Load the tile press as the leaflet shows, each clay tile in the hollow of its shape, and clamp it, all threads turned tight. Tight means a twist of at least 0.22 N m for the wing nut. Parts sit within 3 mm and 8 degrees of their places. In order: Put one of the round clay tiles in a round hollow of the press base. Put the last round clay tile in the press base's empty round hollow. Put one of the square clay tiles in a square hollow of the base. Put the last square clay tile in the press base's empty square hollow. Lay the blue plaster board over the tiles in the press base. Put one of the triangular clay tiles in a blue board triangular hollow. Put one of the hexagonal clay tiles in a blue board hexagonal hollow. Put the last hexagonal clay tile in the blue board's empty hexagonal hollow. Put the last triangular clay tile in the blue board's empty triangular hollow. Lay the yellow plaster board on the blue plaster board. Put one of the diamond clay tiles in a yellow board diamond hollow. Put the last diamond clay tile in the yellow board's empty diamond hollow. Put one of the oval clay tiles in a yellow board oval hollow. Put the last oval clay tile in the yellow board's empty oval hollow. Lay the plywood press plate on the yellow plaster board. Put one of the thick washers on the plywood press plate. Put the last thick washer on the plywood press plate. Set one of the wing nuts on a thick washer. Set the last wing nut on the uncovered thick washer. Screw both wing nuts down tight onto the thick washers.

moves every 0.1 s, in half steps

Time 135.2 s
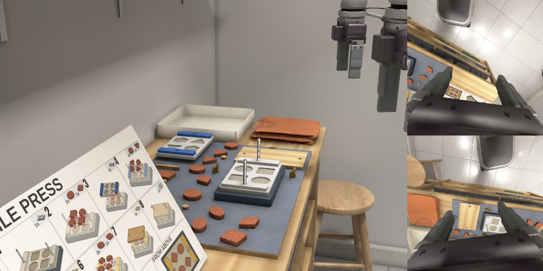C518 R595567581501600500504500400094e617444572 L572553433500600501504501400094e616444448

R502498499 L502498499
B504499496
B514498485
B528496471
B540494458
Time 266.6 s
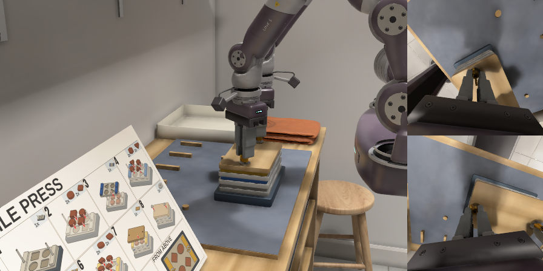C518 R537605571501600500508500400014e583496572 L524604533500600501455499589014e563497505

R500498500500598500500 L502498499500616500500
R502498499500582500539 L502498499500598500539
R502498499500508500500 L502498499500518500500
R502498499500428500500 L502498499500432500500
R502500499500386500500 L502498499501386502500
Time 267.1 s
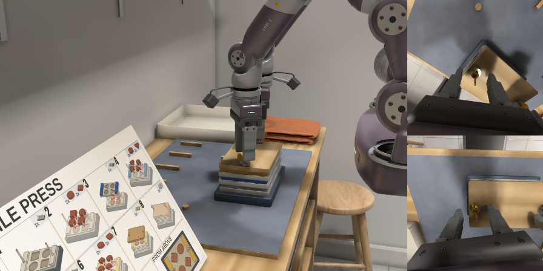C518 R537605571501600500502500400053e583496572 L524604533501600501469500595053e563497505

R502500499500378500500 L502500499501378502500
R502498499501380502500 L502500499500380500500
R502498499502378501500 L502498499500378500500
R502498499502378499500 L502498499500378500500
R502498499502378499500 L502498499501380502500
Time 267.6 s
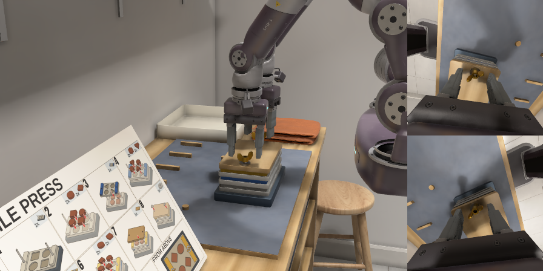C518 R537605571501600501591500458053e583496572 L524604533500600501401500513053e563496505

R502498499502380499500 L502498499501380502500
R502498499500380500500 L502498499500378500500
R502498499500378500500 L502498499500378500500
R500498500501380502500 L500498500500380500500
R502498499502378501500 L502500499501378502500
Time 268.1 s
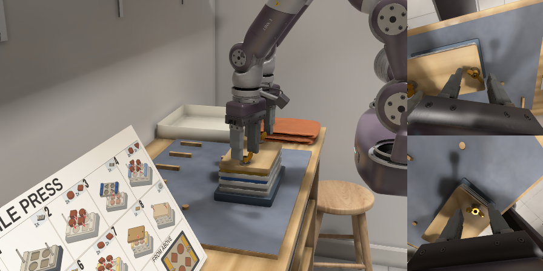C518 R536605571499600501577500563053e584496572 L524604533499600499445499417053e563497505

R502498499502394499461 L502500499501394502461
R502500499500478500500 L502498499502478499500
R502500499498570501500 L502498499502568499500
R502500499498614501500 L502500499500614500500
R502498499500622500500 L502500499498622501497
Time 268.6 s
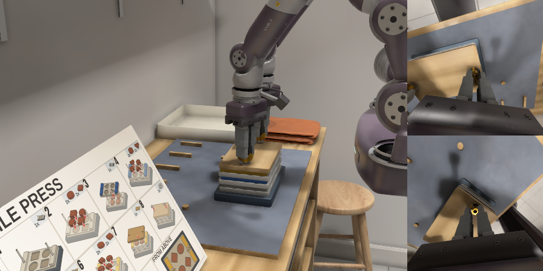C518 R537605571500600501591500542015e584496572 L524604533499600500426499433012e563497505

R502498499500620500500 L502500499498622499500
R502498499500620500500 L502498499499622498500
R502498499498620501500 L502498499500620500500
R502498499498624501500 L502498499500622500500
R502498499498624501500 L502498499500622500500
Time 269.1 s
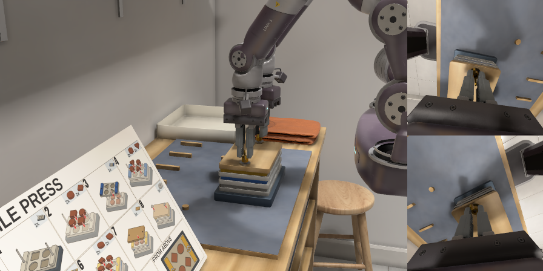C518 R537605571501600501577500436015e583496572 L524604533500600501408500539012e563497505

R502498499500620500500 L502498499500620500503
R502498499500620500500 L502498499500620500500
R502498499498620501500 L502498499500620500500
R502498499498620501500 L502498499500622500497
R502498499500612500500 L502498499500612500500
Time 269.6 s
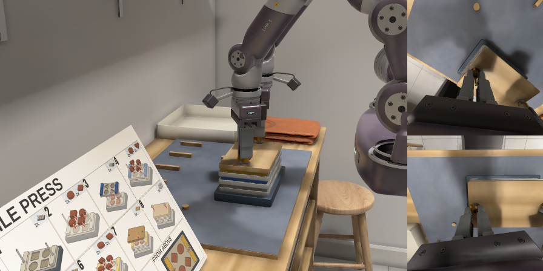C518 R537605571501600500477500403015e583496572 L524604533501600501493499600013e563497505

R500498500500572500500 L502498499500572500500
R500498500500528500500 L502498499500528500500
hold
hold
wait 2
R502500499501534502500 L502498499500508500500
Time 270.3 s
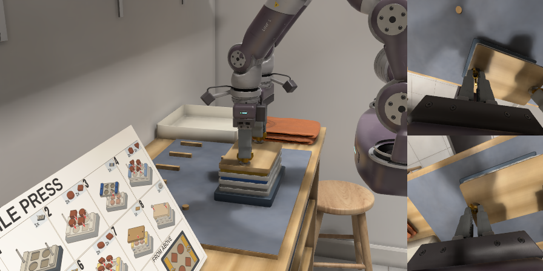C518 R537605571501600500456500410014e583497572 L524604533501600501515499599012e563497505

R504500499501566502500 L502498499500516500500
R504500499498580501500 L504498501500518500500
R504500499498568501539 L504498501501510502540
R502498499500498500500 L502498499501462502500
R502498499502422499500 L502498499500410500500
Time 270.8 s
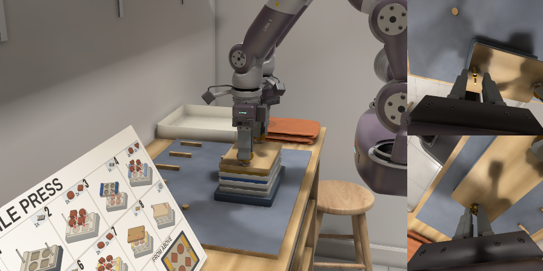C518 R537606571501600499422500438014e583496572 L525604533500600501514499599048e563497505

R502498499500384500500 L502498499500382500500
R502500499500380500500 L502498499500380500500
R502498499501380502500 L502498499500378500500
R502498499502378501500 L502498499501378502500
R502498499502378499500 L502498499501380502500
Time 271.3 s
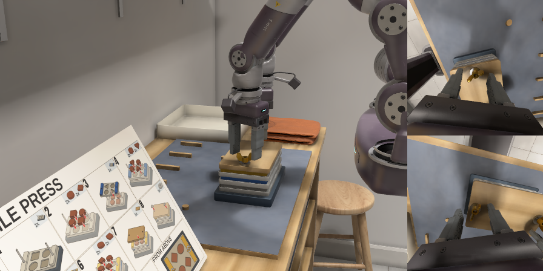C518 R537605571500600500520500402053e584496572 L525604533500600501418499557052e563496505

R502498499502378499500 L502498499500380500500
R500498500500378500500 L500500500500378500500
R502498499502378499500 L500500500500378500500
R502498499502380499500 L502498499500378500500
R502498499500380500500 L502498499500378500500
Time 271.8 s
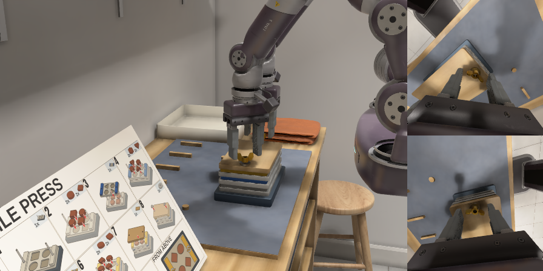C518 R537605571501600501597499475053e584496572 L525604533500600500413500451052e563497505

R502500499500378500500 L502498499501378502500
R502500499501394502461 L502498499501396502462
R502498499501470502500 L502498499500476500500
R502498499500550500500 L502500499500564500500
R502500499500590500500 L502500499500608500500
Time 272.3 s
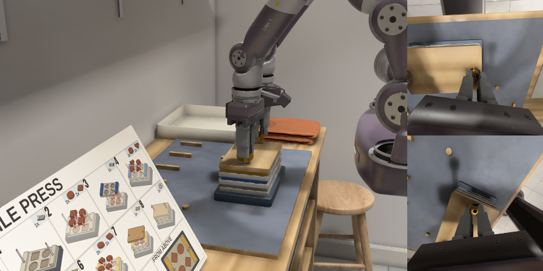C518 R537606571500600501597500523015e584496572 L524604533499600500441499419015e563497505

R502500501500598500497 L502500499500616500500
R502500501500600500500 L502498499499616498497
R502498499498598501500 L502498501499616498496
R502498499498598501500 L502498501500616500500
R502498499500598500500 L502498501500616500503
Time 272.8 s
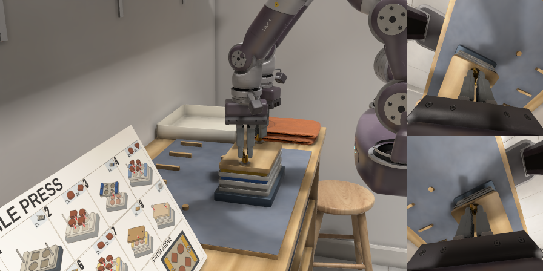C518 R537606571501600500578500437012e583497572 L524604533500600501401500513011e563497505

R502498499500598500500 L504498499500616500500
R502498499498598501503 L504498499500618500500
R502498499498598501500 L504498499500616500500
R502498499500598500500 L502498499500616500500
R502498499500598500497 L502498499500616500500
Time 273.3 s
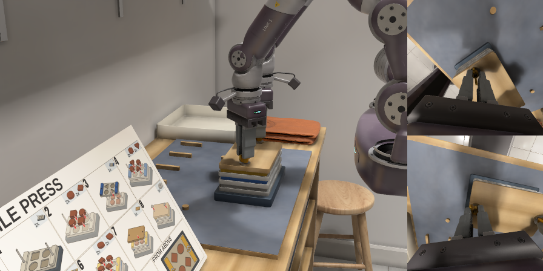C518 R537606571501600500499500400015e583497572 L525604533500600501464500593014e563497505

R502498499498584501538 L502498499500600500539
R502498499500508500500 L502498499500518500500
R502498499500426500500 L502498499501430502500
R502498499500388500500 L502500499501388502500
R502498499501380502500 L502500499500380500500
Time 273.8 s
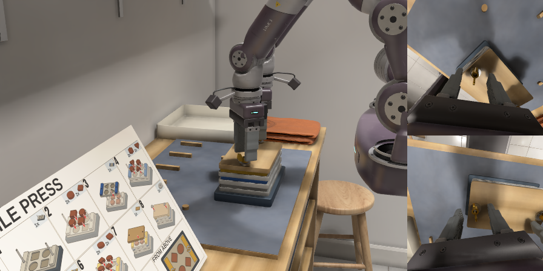C518 R537606571501600499512499401053e583497572 L525604533500600501459499591053e563497505

R502500499502378501500 L502498499500378500500
R502500499502378499500 L502498499500378500500
R502498499502380499500 L502498499500380500500
R502498499502378499500 L500498500501378502500
R502498499502380499500 L500498500501380502500
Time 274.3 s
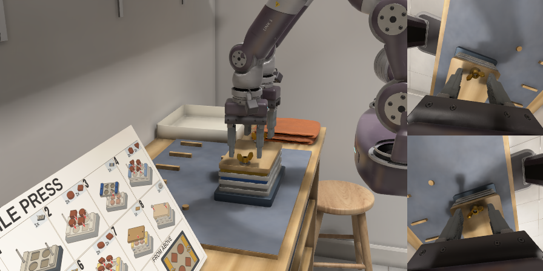C518 R537606571501600501595500468053e583497572 L525604533499600500400499502053e563497505

R502498499500378500500 L502498499500378500500
R502498499500380500500 L501498498500380500500
R500498500500378500500 L502500499500378500500
R502498499502378501500 L502500499501378502500
R502500499501396502461 L502498499501396502461
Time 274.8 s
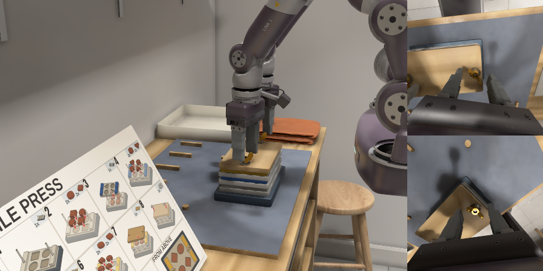C518 R537606571500600501570500572053e584496572 L524604533499600499455499411053e563497506

R502500499500478500500 L504498499502478499500
R502498499500568500500 L502498499500568500500
R502498499500612500500 L500500500500612500500
R502498499498622501500 L502500499500622500497
R502500499498622501497 L502498499500622500500
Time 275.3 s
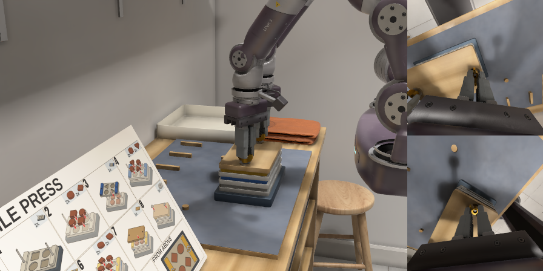C518 R537606571500600501595500531015e584497572 L524604533499600500419500442012e563497505

R502500499500620500500 L502498499498620499500
R502498499500622500500 L502498501498622499500
R502498499498622501500 L502498501500622500500
R502498499498622501500 L504498499502622499500
R502498499500620500500 L504498499500620500503
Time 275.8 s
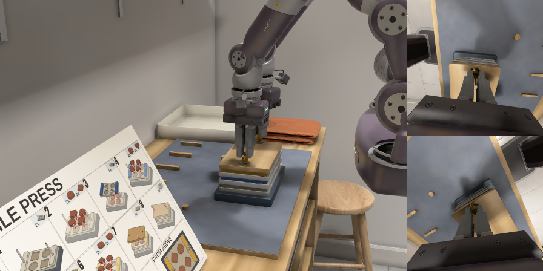C518 R537606571501600500569500428012e583497572 L524604533500600501412500548012e563497505

R502498499500622500503 L504498499500622500500
R502498499498622501500 L502498499500622500500
R502498499498622501500 L502498499500622500500
R502498499498614501497 L502500499500614500497
R502498499500572500500 L502498499500572500509
